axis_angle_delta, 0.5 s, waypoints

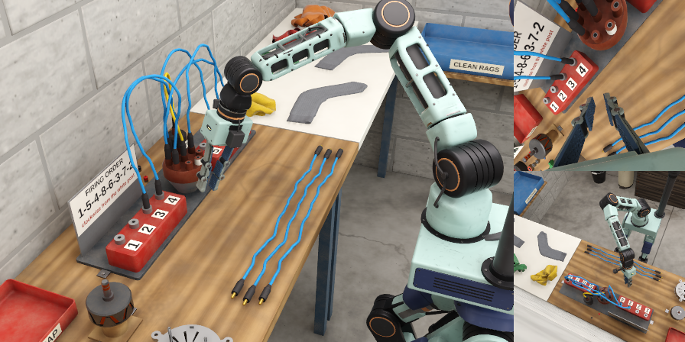R 590 112 138, 28 17 -95, -51 -81 -30, 23. Base. Camera 52 1094 924, 32 -76 -56, -93 -38 -2

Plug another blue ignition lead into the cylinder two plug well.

position: -6.0 6.7 -2.0; rotation: 0.59 0.57 -0.57 33.1; gripper: 2.6
